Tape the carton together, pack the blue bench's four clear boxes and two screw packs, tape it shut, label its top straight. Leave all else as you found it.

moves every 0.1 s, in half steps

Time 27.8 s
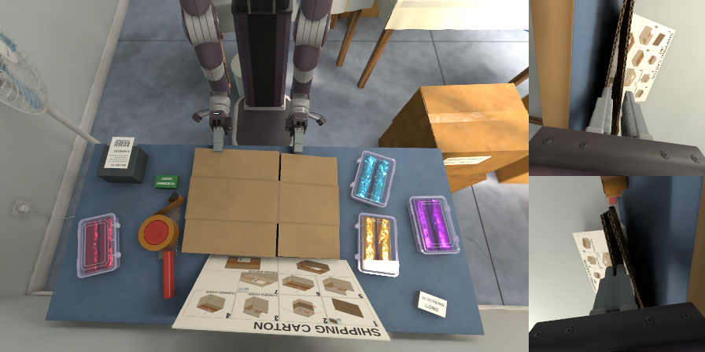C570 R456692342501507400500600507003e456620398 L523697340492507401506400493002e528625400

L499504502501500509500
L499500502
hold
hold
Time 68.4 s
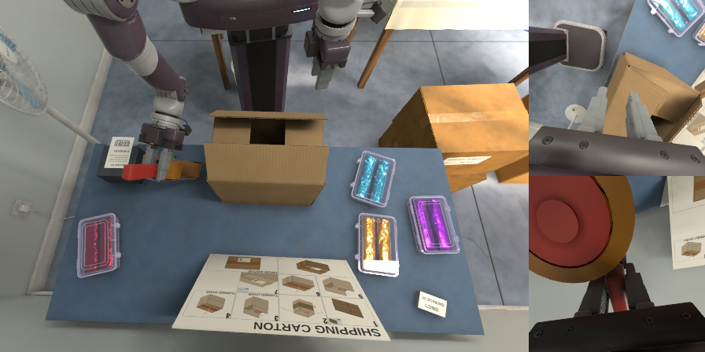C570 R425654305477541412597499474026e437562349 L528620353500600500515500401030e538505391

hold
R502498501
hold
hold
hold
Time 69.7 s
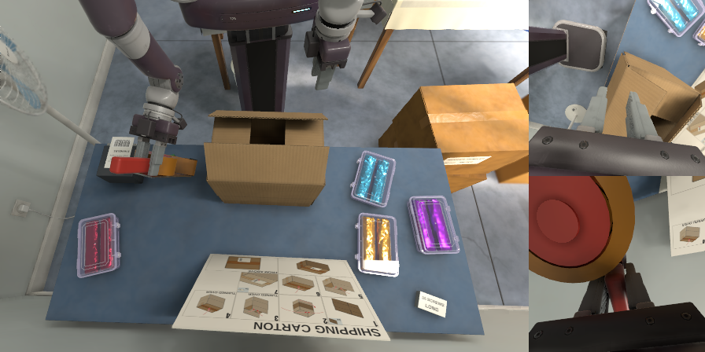C570 R425643304476539411596499474026e438552352 L528620353500600501515500401030e538505391

B495512484
B491521471
B487530459
B484538449
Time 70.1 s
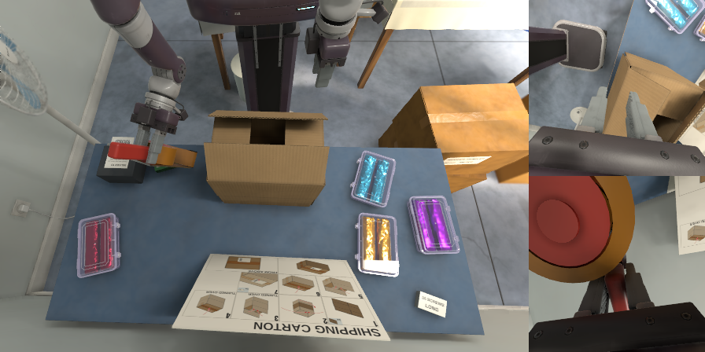C570 R423643312471539412595498468026e440552362 L529620355500600501509500400030e543505393

B481544441
B480549433
B479554427
B478557424
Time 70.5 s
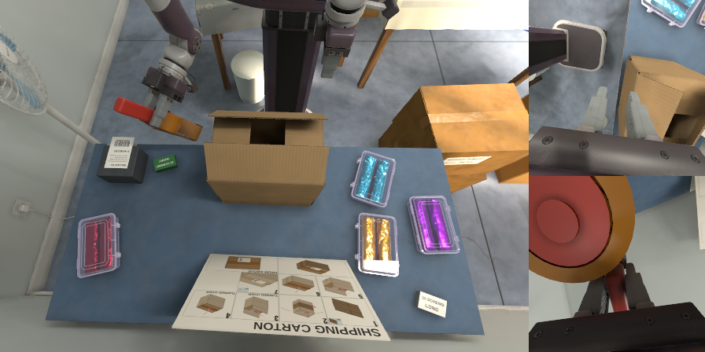C570 R421643343453538420586498449026e447552385 L534620362500600500487500401030e554505396

B477558423
R504496501 B478557422
B478555424
B479552429
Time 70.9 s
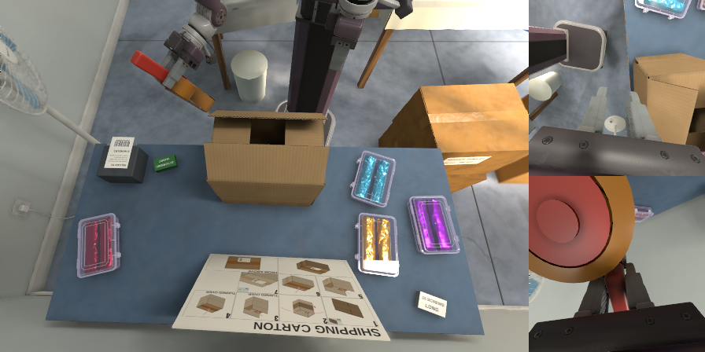C570 R427643375436538433572499430026e461552410 L541620368500600500465500406030e568505396

B480549435
B483543443
B486535452
B489527462
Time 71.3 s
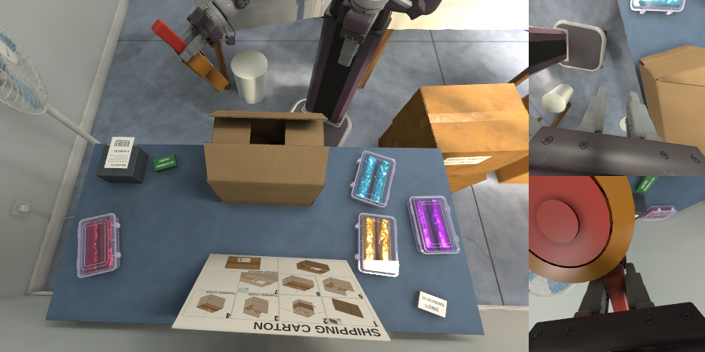C570 R436643398425538446558499419026e475552427 L548620370500600500449500414030e578505394

R496500501500500500500 B491519474
B495510486
hold
hold
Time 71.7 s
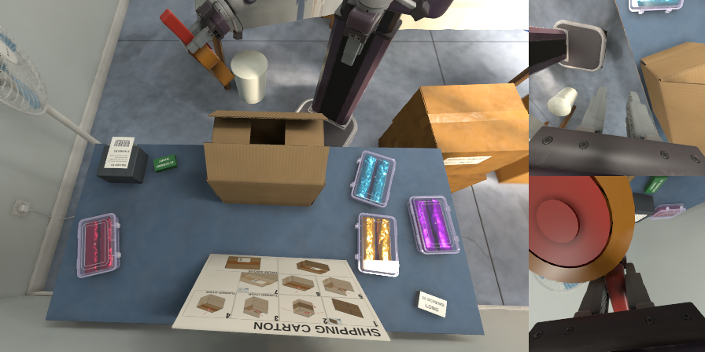C570 R439643404422538450554499416026e480552431 L549620371500600500445500417030e581505393

hold
hold
hold
hold
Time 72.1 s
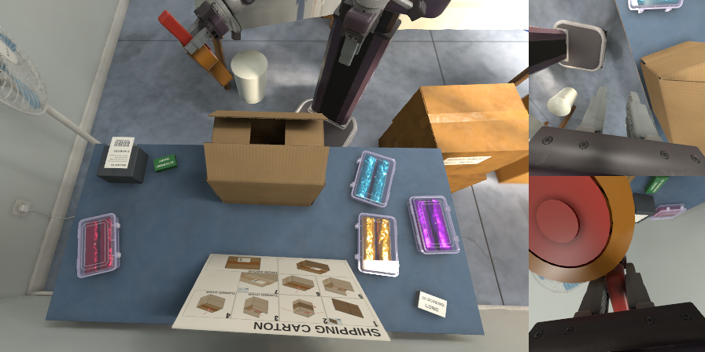C570 R438643404423538449554498416026e480552431 L548620371500600500445500417030e581505393

R485462463488494504500 L471482467500488513512
R466428427476486509500 L434466433498476525524
R459414410473482512500 L426462415498472529500
R463410411472482514500 L435466414499472527512
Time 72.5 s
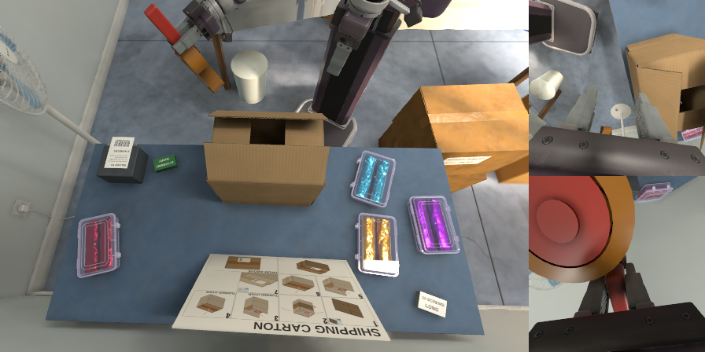C570 R432632392425526439561490421026e480548430 L537614360487599499457493410054e581506389

R468408410472480514500 L447478414502474524500
R473406412474478514500 L457496417505474523515
R477408414476476513500 L468520415510470520500
R482410413479476512500 L476542411512468519513
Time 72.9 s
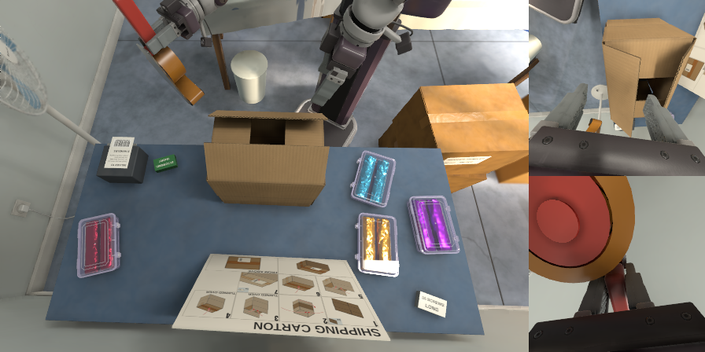C570 R426616375433509427571482432026e480544428 L527613344473596499474492404081e578511378

R487418415482474511500 L481556409512470519500
R496426420483474511500 L486558413511472517500
R503436425487472508500 L496538446507482511500
R509442425489472507500
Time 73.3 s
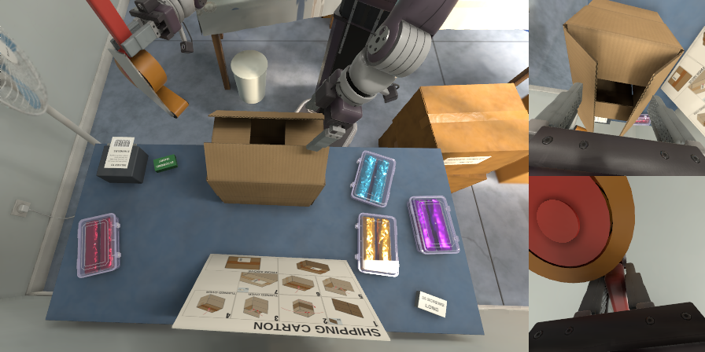C570 R423600355450493414585479452026e479543426 L522624325461592502496501400094e575523364

R516446419491468507500
R523452410495462509500 L502498505
R533476410502460505500
R544502416510462501500
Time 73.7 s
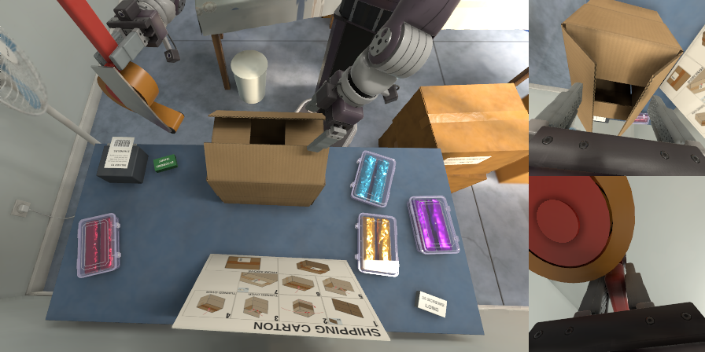C570 R426592338471488405594480474026e477546421 L522624325461592501497500400094e575524364

R550520422516464501500
R548526434520466503500
R534516463514480503500
R514502490
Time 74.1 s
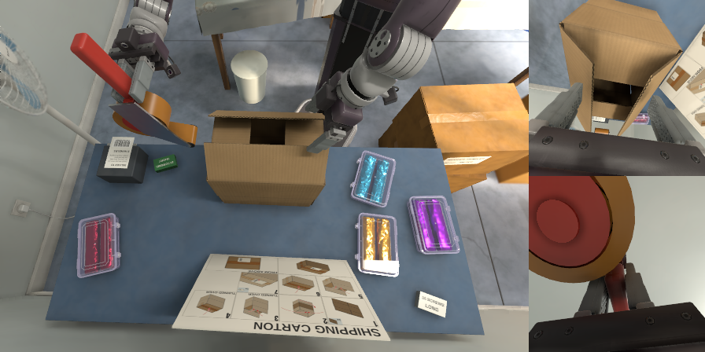C570 R435597322496499400598482496026e476550415 L522625324461592501497500400094e575523364

hold
R503494503499498502500
hold
L502498501
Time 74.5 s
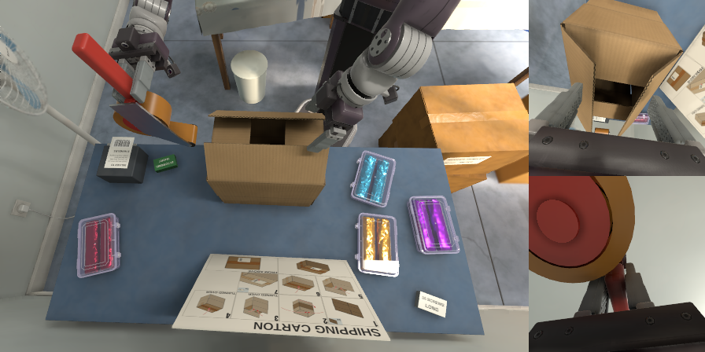C570 R436597322497500400599483497026e476550415 L522625325461592501496500400094e575523364

hold
R504496501
hold
R503494503 L504498501
hold
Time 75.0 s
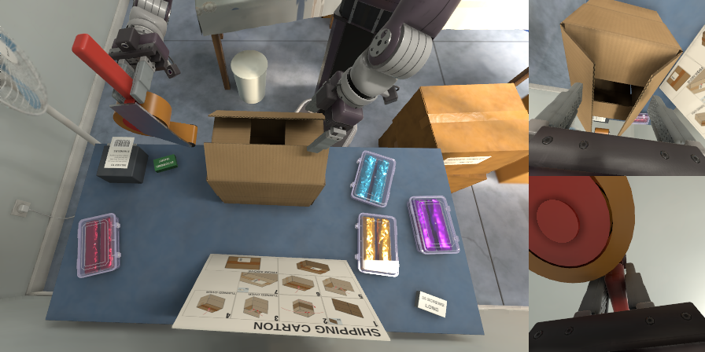C570 R436597322497500400599483497026e476550415 L522625325461592501496500400094e575523364

L502498501
R504496501
hold
R506508502 L501514503499500497500
R506532500500502500500 L499540504500500489500
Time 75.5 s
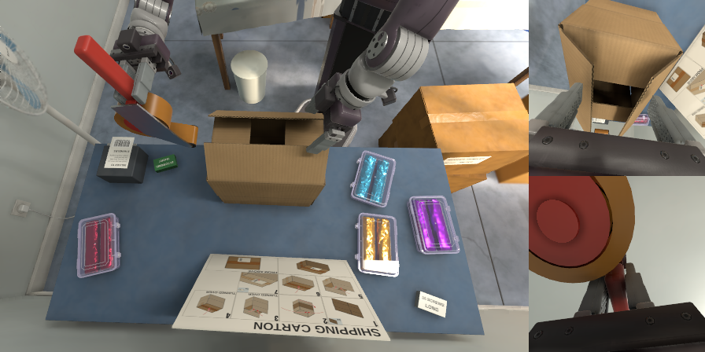C570 R436599322497500400599483497026e476551415 L522627325462593501496500400094e574524364

R507552498498504499500 L494562504499502485500
R508556496 L490568503500502483500
R509550499500502500500 L494566506499500485500
R509538499 L498556506500500487500
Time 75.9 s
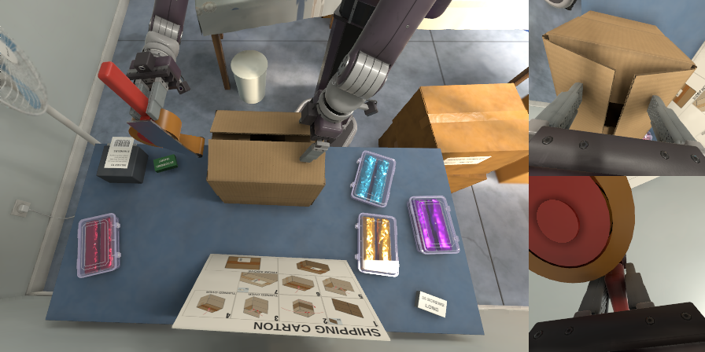C570 R437611321495499400598483495026e475560413 L520640325474597501496500400093e567533361

R510530501 L501548504501502492500
R512524502 L502546505500500494500
R517520500501500498500 L502536505499500496500
R524512498500500494500 L503524503
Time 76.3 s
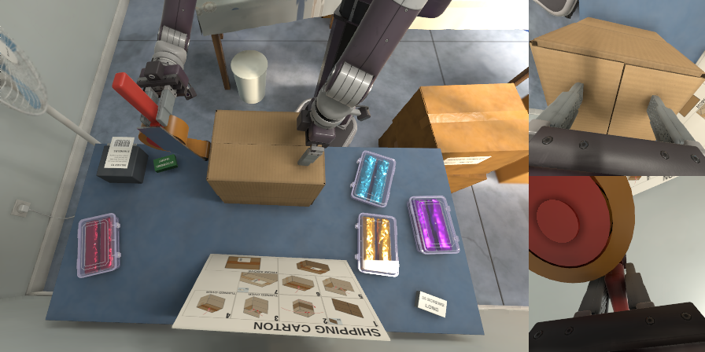C570 R440616321495500400598482495026e476564412 L520646325479598501495500400092e564538359

R529508497501500492500
R531506496500500494500 L503518503500500500500
R527504497498500493500
R517500500499500491500
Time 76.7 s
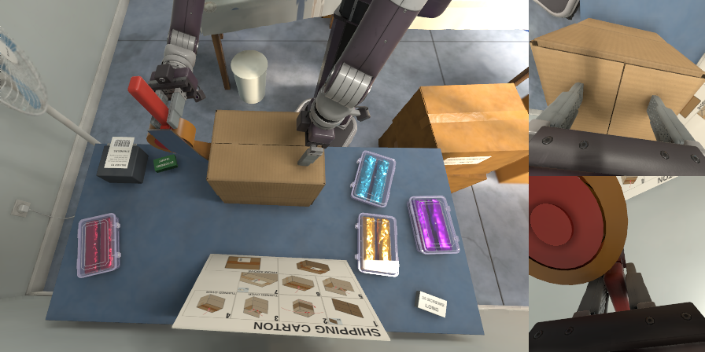C570 R445618321495499400598479495028e478564411 L520646325479598502495501400092e564538359

hold
R506498500
hold
R506490500 L503516503
R506472500 L503512503
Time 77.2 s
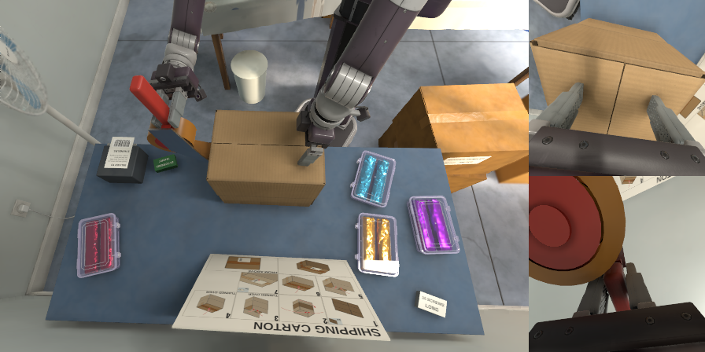C570 R445617321494500400598479495028e478563411 L520646325479598502495501400092e564538359

R506456500
R507452498
R511454500500500500500
R515456499499500508500
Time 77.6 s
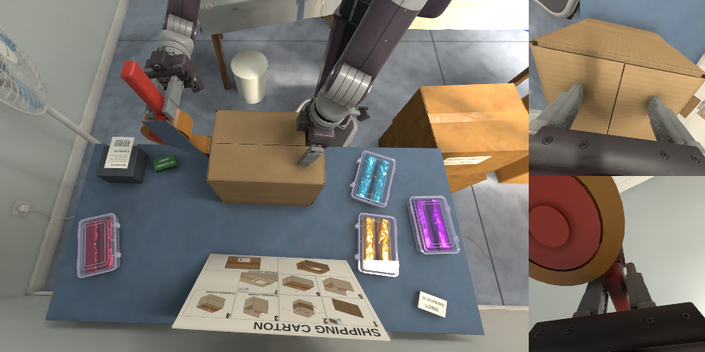C570 R446608321494500400598480494029e480556412 L520646325479598501495500400092e564538359

R522460499500500513500 L503512503
R528468499500500517500
R532476499500498519500
R537480496500498519500
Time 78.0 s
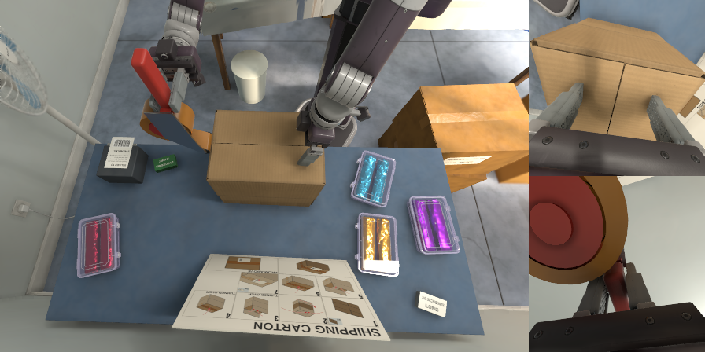C570 R451602321495500400600495495028e483549412 L520646325479598501495500400092e564538359

R539482497502500520500
R539484497502500520500
R541490497500500519500
R541496497500498517500
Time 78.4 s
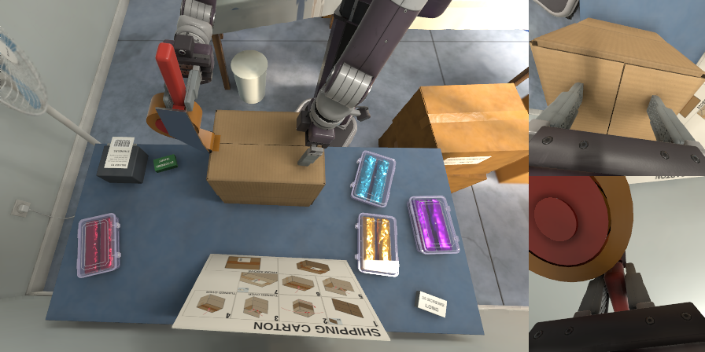C570 R458599320494500400599510494027e488545412 L520646325479598501495500400092e564538359

R543502498501498515500
R543504498501500515500
R545504499501500515500
R543506498500498513500
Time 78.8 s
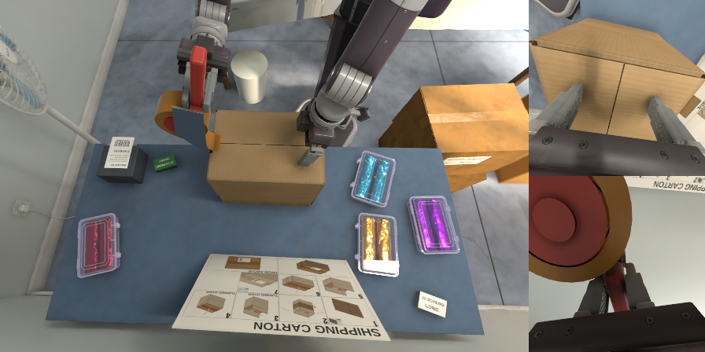C570 R467599320494499400596527494027e493543411 L520646325479598502495501400093e564538359

R543508498500498511500
R543510498501500509500
R547512497502500507500
R551510499501500503500
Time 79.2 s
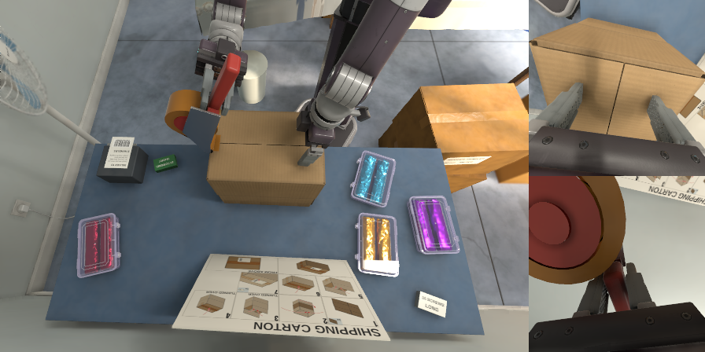C570 R475601319494499400593537494028e497543410 L520646325479598502495501400093e564539359

R556508498501500498500
R556508496501498498500
R545510499
hold
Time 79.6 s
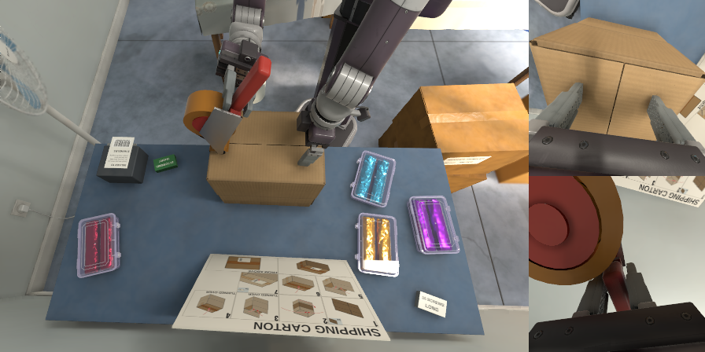C570 R486601319495499400592540495029e503542409 L520646325479598502495501400093e563539359

hold
hold
L503488503501494504500
R502508501501500496500 L504470501503484510493
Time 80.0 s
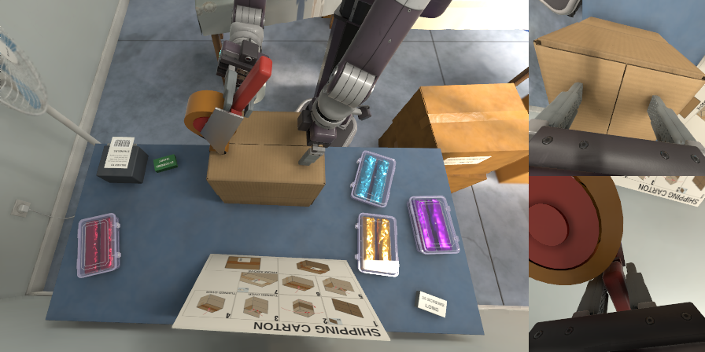C570 R486601318495499400592539495029e503542409 L520644325477597502499502400094e564538359

L502472494511458510500
L505490493521432505490
L503500491527420503500
L503502491528418504493
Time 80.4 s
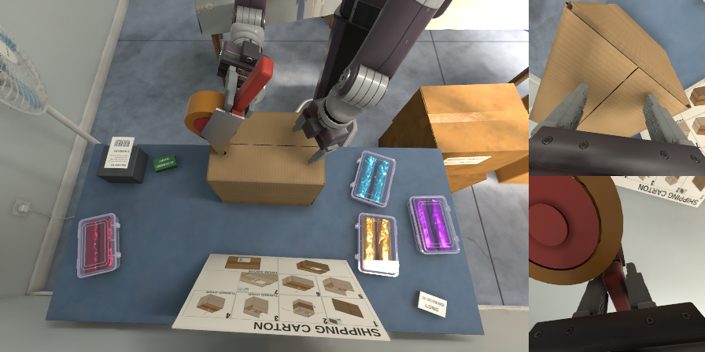C570 R486601318495499400592540495029e504542409 L521642323472596505546518413073e567536358

L503502491528416504500
L503502491528418504493
L503502491530418504500
L501500490533418503493
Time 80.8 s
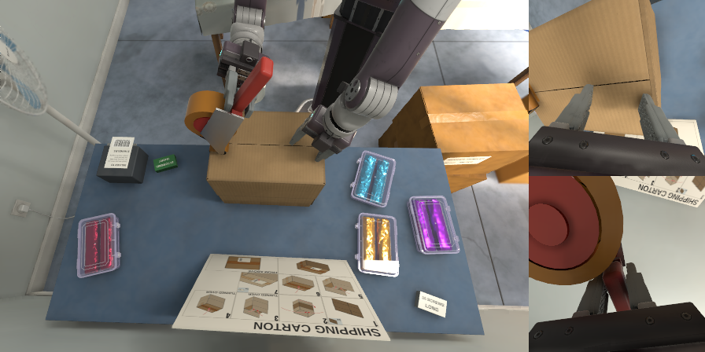C570 R486601318495499400592540495029e504542409 L521643321467594507586534461059e568537355

L503502491534420501500
L502502488534420501493
L502502488534420501500
L502502488535420502494
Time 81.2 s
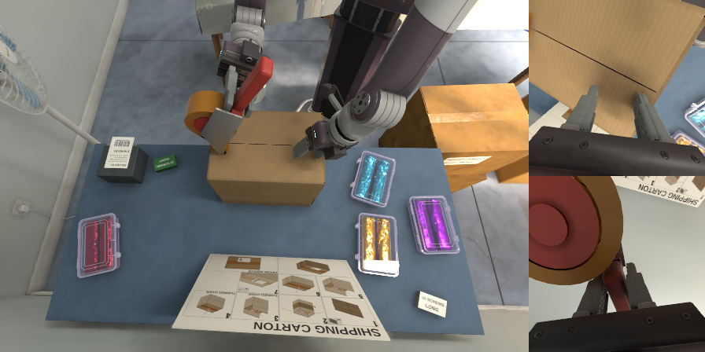C570 R486601318495499400592540495029e504542409 L521643318462592510590535525045e570539352

L503502491537420502500
L502502488537420502494
L502500488537422502500
L500498487538422501492
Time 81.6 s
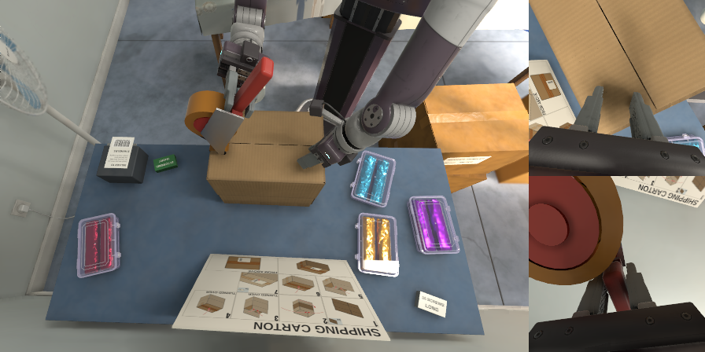C570 R486601318495499400592540495029e504542409 L522643315455589511558520579031e572541349

L501498485540422501500
L500496483541424504494
L500494483541426504500
L501496484542424502493
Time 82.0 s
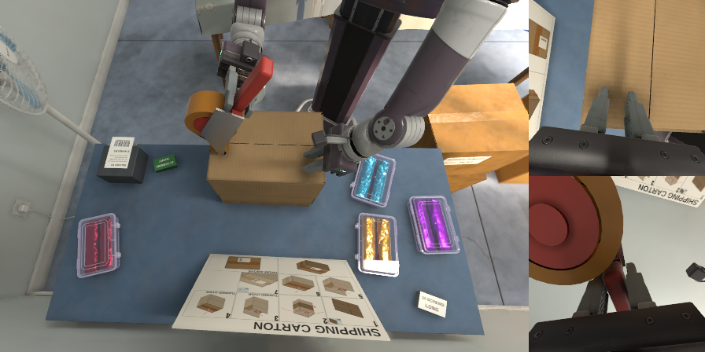C570 R486601318495499400592540495029e504542409 L522642311448585511506491599018e574543347

L500496481544424502500
L500496481545426503493
L502494482547428504500
L502492482547428504496
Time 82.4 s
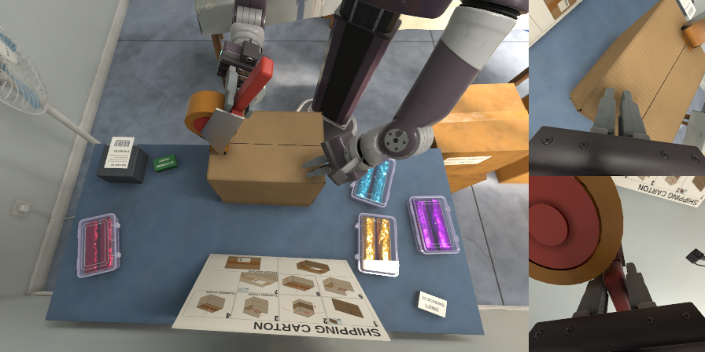C570 R486601318495499400592540495029e504542409 L522641306442580510456458579005e577545344

L502494482549428504500
L501494479547430506495
L502500482543440504500
L503508486535454504500
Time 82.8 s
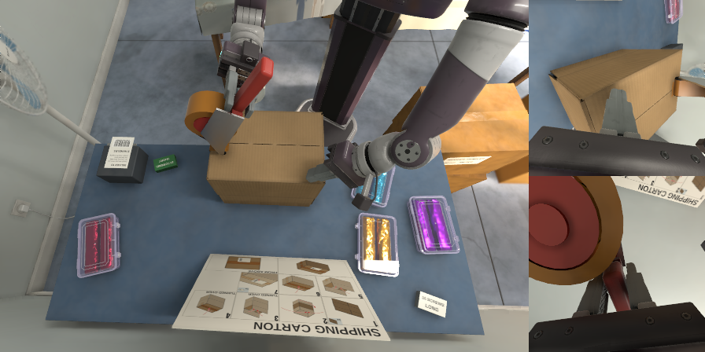C570 R486601318495499400592540495029e504542409 L522641302436576508431438538000e579547342

L505522493520472503500
L503530497
L502524501
hold
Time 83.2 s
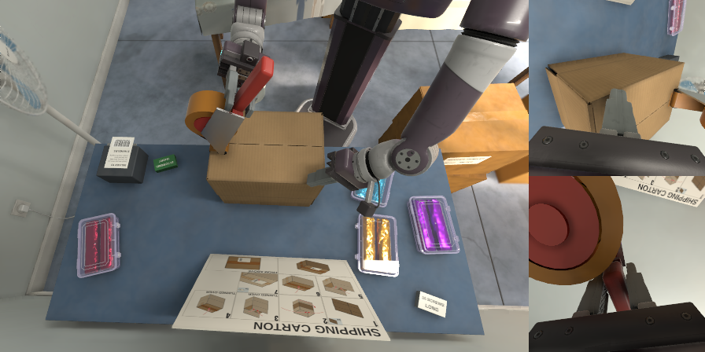C570 R486601319495499400592540495029e504542408 L522645301434574507428434523000e580552340

L501512504
hold
R504508501
R529512502501500503500
R558518499502500511500
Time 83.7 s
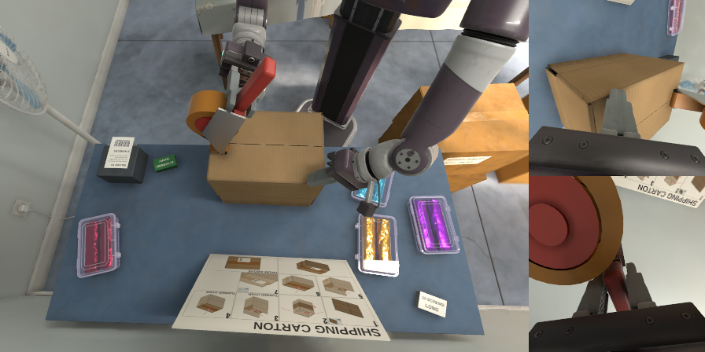C570 R487601319495499400591541495029e505542408 L522645301433574507429434523000e580552340

R573520498502500513500
R577520497502500513500
R575520497502500513500
R575520497502500513500 L501510504
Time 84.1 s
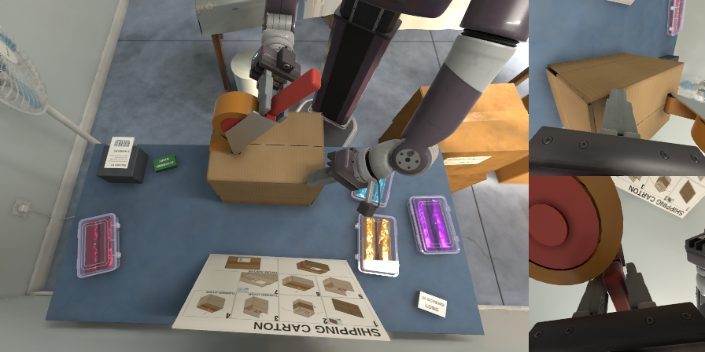C570 R502604318494499400584554495029e514543406 L522645301433574507429434523000e580552340

R575520497502500513500
R575518498502498513500
R575518498502498513500
R575518498502500513500
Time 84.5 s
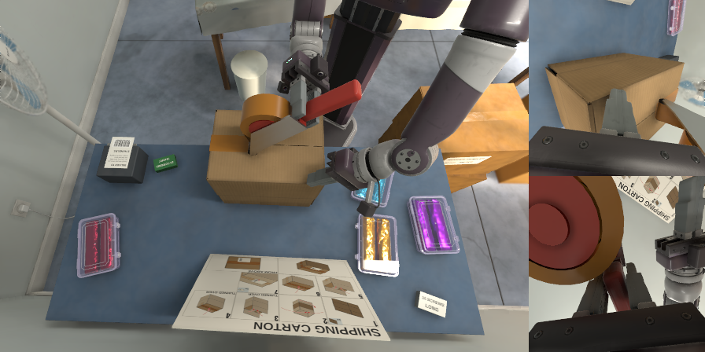C570 R519608317494499400574567495029e525546404 L522645301433574507429434523000e580552340

R575520497502500513500
R573520498502498513500
R571522497502498511500
R571522497502500511500
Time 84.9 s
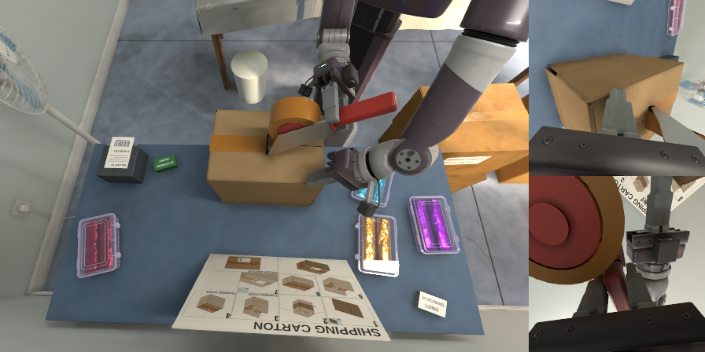C570 R535612316494499400564576496028e535549402 L522645301433574507429434523000e580552340

R571524497502500511500
R571524497500498511500
R570522499500498513500
R570522499500500513500
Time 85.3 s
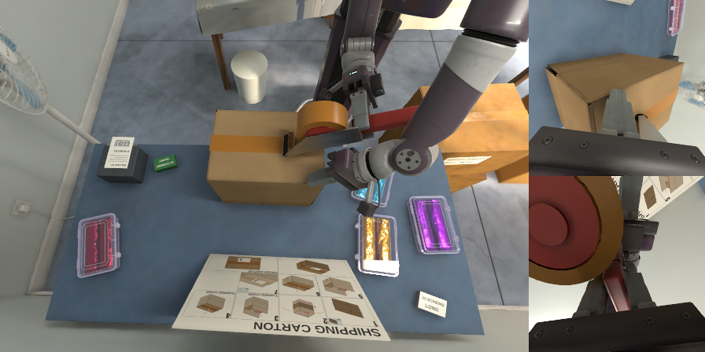C570 R550617315495499400553585497029e546555401 L522645301433574507429434523000e580552340

R570520499500500511500
R570520499500498511500
R564518499501498509500
R560516498502500507500
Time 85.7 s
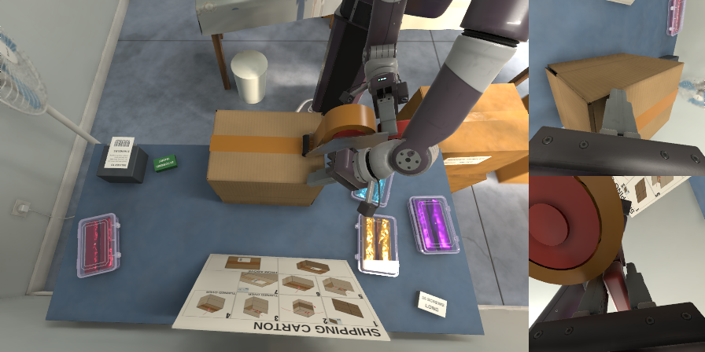C570 R565622314495499400543590497029e556561401 L522645301433574507429434523000e580552340

R558514499502500507500
R557514501501500509500
R551516501500498511500
R542522500500498513500
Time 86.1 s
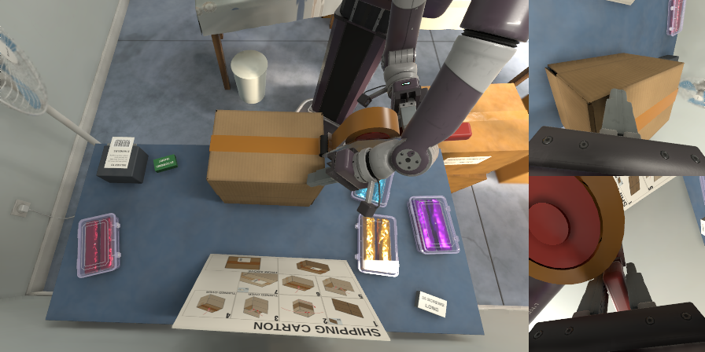C570 R576625314494500400535594498029e563566402 L522645301433574507429434523000e580552340

R523528500501500509500
R504534501501500504500
R489530502
R480530504
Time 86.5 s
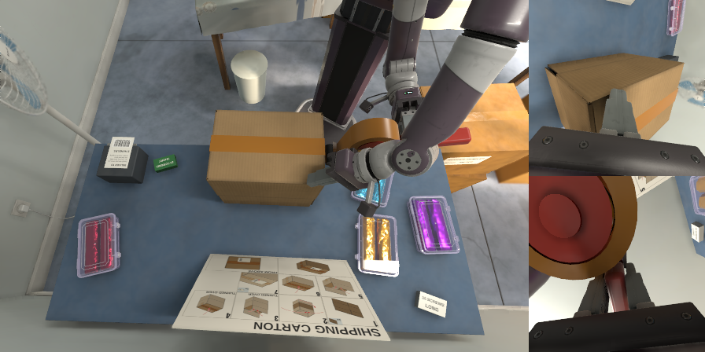C570 R580632313495500400530595498027e565573402 L522645301433574507429434523000e580552340

R482532502499500497500
R489536502499500497500
R492524504
R495506502501502503500
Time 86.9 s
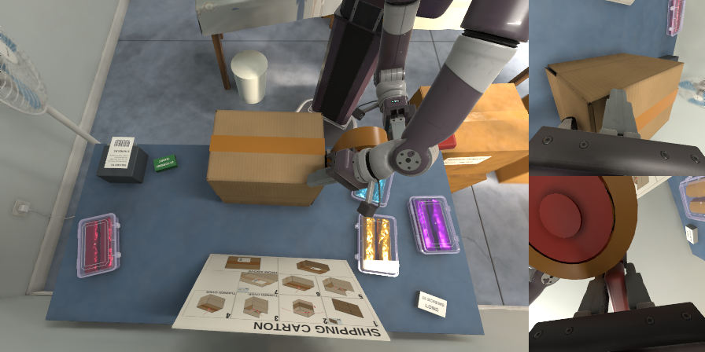C570 R577639314495499400534594498027e564580401 L522645301433574507429434523000e580552340

R495498502
hold
R495494502499500502500
R490476503499500491500
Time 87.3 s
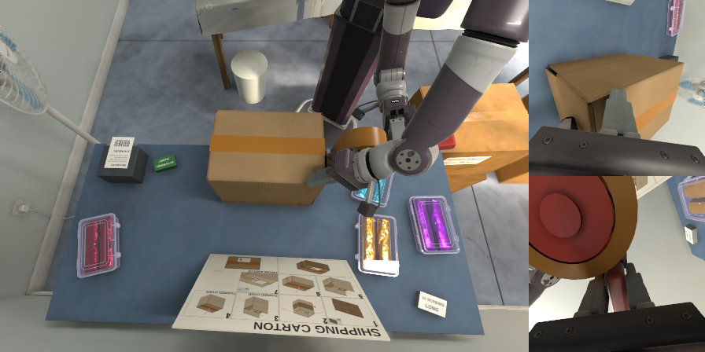C570 R577640314495500400535594498027e564579401 L522645301433574507429434523000e580552340

R487458502498500476500
R487448502498500470500
R487448502497500467500
R487452502497500467500
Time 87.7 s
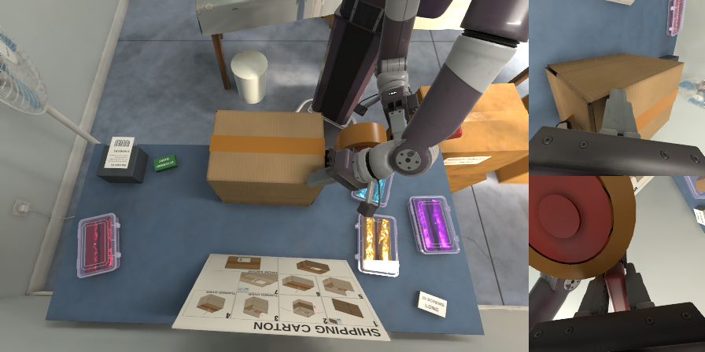C570 R574631314495500400555584497027e562570402 L522645301433574507429434523000e580552340

R485456501498500470500
R485460501498500470500
R487464502497500467500
R489470502497500467500
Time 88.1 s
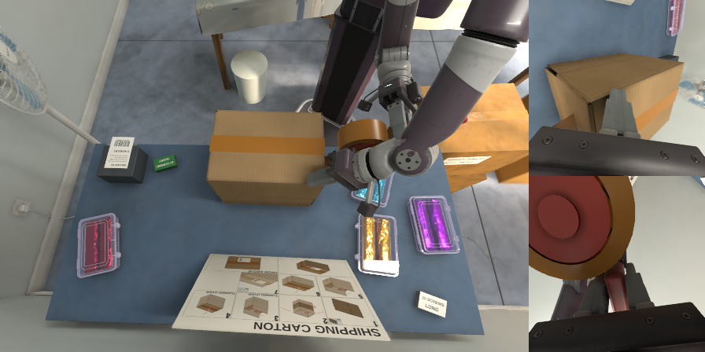C570 R572623314495500400575567496026e559563403 L522645301433574507429434523000e580552340

R489474502498500470500
R493480502497500471500
R499484502497500471500
R510488501498500470500
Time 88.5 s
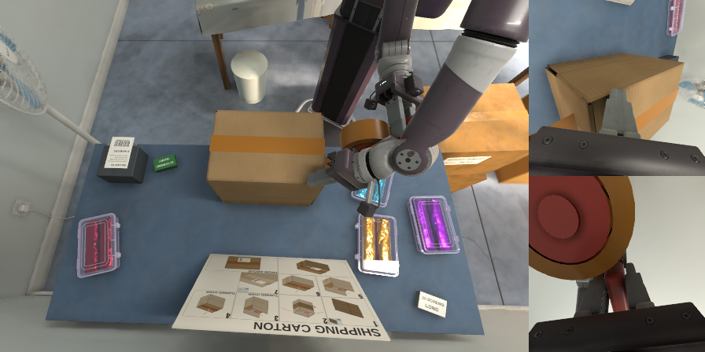C570 R570619314495500400588547495026e558559404 L522645301433574507429434523000e580552340

R519490500499500472500
R515492501499500485500
hold
hold
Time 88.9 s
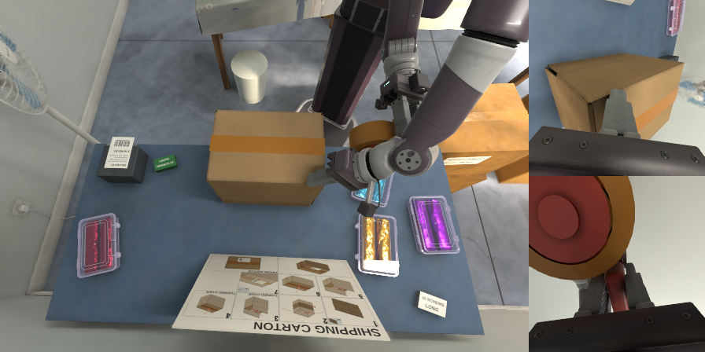C570 R573618314495500400594534495026e559559404 L522645301433574507429434523000e580552340

hold
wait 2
R497498503
hold
R497498503
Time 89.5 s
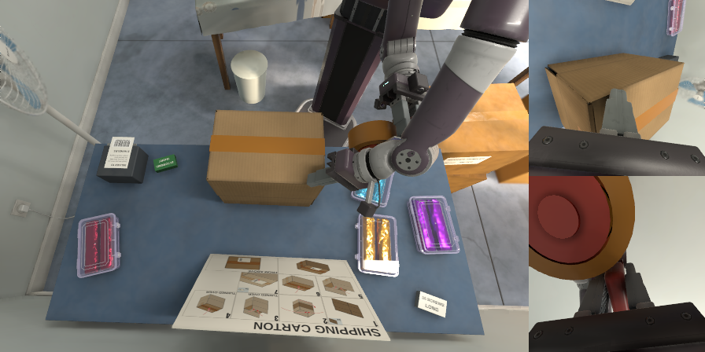C570 R573618314495500400594534495026e559559404 L522645301433574507429434523000e580552340

hold
hold
L500484506
L504464506496504494510
L532470505486518480507
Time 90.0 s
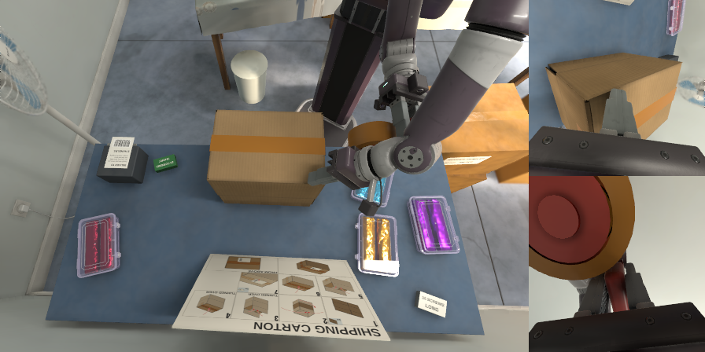C570 R572618314495500400594534495026e559559404 L523642301435575507428435524000e580548341

L564494510476532466509
L585504504468538457500
L593502494465538454511
L595494482463540453500
